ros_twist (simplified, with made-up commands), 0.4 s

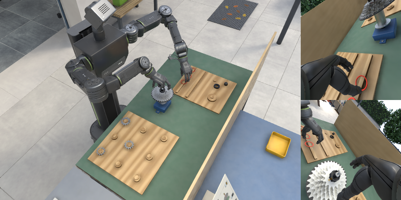R 447 76 210, 4 -1 -100, 86 52 3, 76, tips 13 -4 105, 20 84 105, 5 84 106, -8 34 54, -18 33 49. L 428 334 66, 2 -1 -100, -91 41 -2, 50, tips 13 -8 105, 20 -70 106, 5 -71 106, -8 -33 56, -17 -33 50. Base. Camera 1067 -626 1259, -45 44 -78, 74 67 -4

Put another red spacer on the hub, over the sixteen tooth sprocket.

right_twist: {linear: {x: 0.070, y: -0.207, z: -0.004}, angular: {x: 0.02, y: 0.05, z: -0.11}}
right_gripper: {position: 0.075}
right_thumb: {thumb_x: 0.000, thumb_y: 0.000, thumb_z: 0.000}
right_index: {index_x: 0.000, index_y: 0.000, index_z: 0.000}
right_middle: {middle_x: 0.000, middle_y: 0.000, middle_z: 0.000}
right_ring: {ring_x: 0.000, ring_y: 0.000, ring_z: 0.004}
right_little: {little_x: 0.000, little_y: 0.000, little_z: 0.000}
left_twist: {linear: {x: -0.004, y: 0.003, z: -0.016}, angular: {x: -0.01, y: -0.01, z: 0.05}}
left_gripper: {position: 0.050}
left_thumb: {thumb_x: 0.000, thumb_y: 0.000, thumb_z: 0.000}
left_index: {index_x: 0.000, index_y: 0.000, index_z: 0.000}
left_middle: {middle_x: 0.000, middle_y: 0.000, middle_z: 0.000}
left_ring: {ring_x: 0.000, ring_y: 0.000, ring_z: 0.000}
left_little: {little_x: 0.000, little_y: 0.000, little_z: 0.000}
cmd_vel: {linear: {x: 0.000, y: 0.000}, angular: {z: 0.000}}
